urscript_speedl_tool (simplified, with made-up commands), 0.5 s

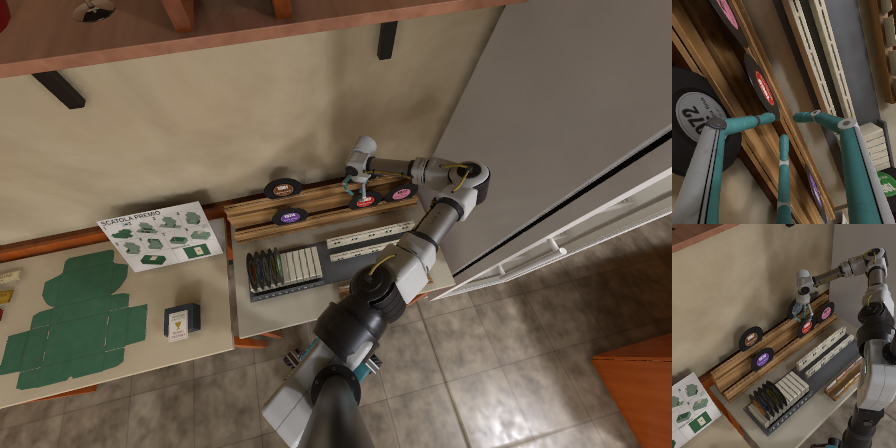R 92 1026 635, 0 100 0, -65 0 -76, 33, tips 0 -23 200, 20 11 199, -20 12 199. Base. Head -49 64. Camera 1270, 0 90 43, 100 0 0

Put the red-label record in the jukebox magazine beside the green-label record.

speedl(in_tool([0.010, -0.074, 0.037, 0.01, 0.01, 0.09]), a=5)
rq_move(206)
set_thumb([0.000, 0.000, 0.000])
set_index([0.000, 0.000, 0.000])
set_middle([0.000, 0.000, 0.000])
set_base([0.000, 0.000, 0.000])
set_head([0.00, 0.00])
